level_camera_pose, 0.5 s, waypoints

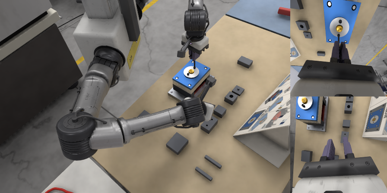R 90 788 516, 30 76 58, 89 0 -46, 26. L 90 778 766, 0 100 -1, -68 0 73, 4. Base. Camera 967, -12 80 59, 99 15 0
R522697379530576558589500454026 L522695441500600499432500573004 B500500500

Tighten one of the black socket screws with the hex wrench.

L523694442500600500412500548000
